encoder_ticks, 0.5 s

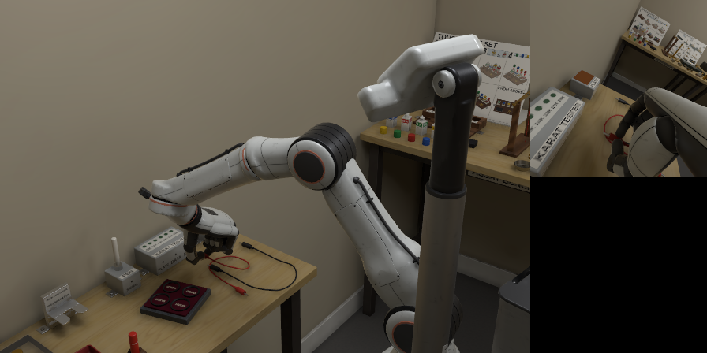R joints -17 30 92 -63 78 104, 685 49 51, 15 2 -99, 8 -100 -1, 0, tips 25 52 154, 26 78 156, 9 64 89, -14 61 79, -31 60 72. Torso joints 474. Camera -498 836 1006, 68 -57 -46, -65 -75 -3
1850,2389,3094,1326,2932,3236,0,25,52,154,26,78,156,9,64,89,-14,61,79,-31,60,72,474

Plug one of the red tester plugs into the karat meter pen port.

1841,2439,3060,1307,2945,3286,0,28,71,144,30,61,146,9,64,89,-14,61,79,-31,60,72,474
